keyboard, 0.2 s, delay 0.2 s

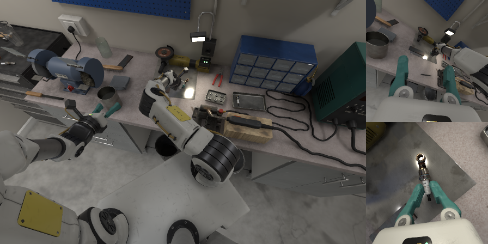R -9 762 687, 34 82 47, 81 0 -59, 11. L -280 497 341, 27 29 92, 93 -32 -18, 72. Camera 813, 0 87 49, 100 0 0

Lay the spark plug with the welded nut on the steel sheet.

R> f12 w1 x11
